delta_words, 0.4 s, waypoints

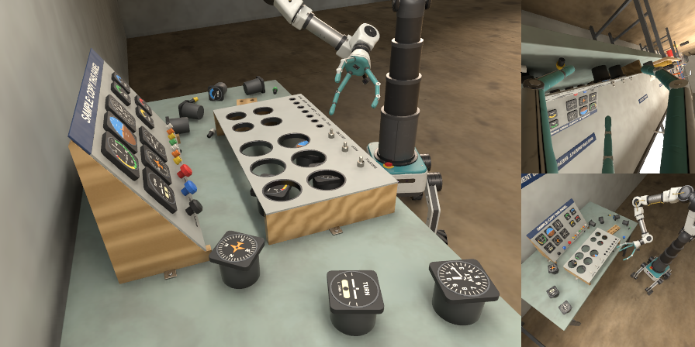R 224 483 1168, -34 37 -86, 51 -70 -50, 144, tips 0 -79 201, 68 39 201, -68 39 201. Base. Camera 1392, -4 53 85, 100 8 0

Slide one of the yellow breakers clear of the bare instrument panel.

R left 16 down 12 away 19 tipnear 7 ccw 12 tipleft 8 close 10t500506499i496497499m504497499 B500500500
